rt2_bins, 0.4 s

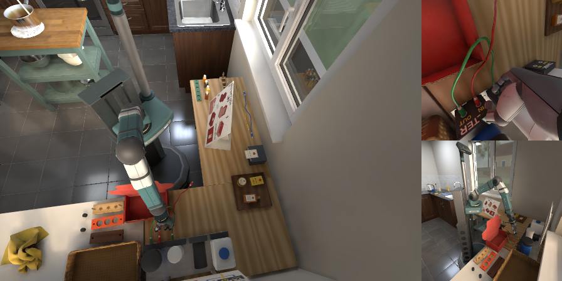R 498 -316 866, 6 -73 -68, 51 61 -61, 14, tips 17 27 106, 17 68 107, 6 44 74. Base. Camera 661 -209 2037, -23 38 -89, 78 63 6

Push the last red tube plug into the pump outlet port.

0 159 185 148 144 114 114 219 128 128 128 128 127 128 128 128 128 128 128 128
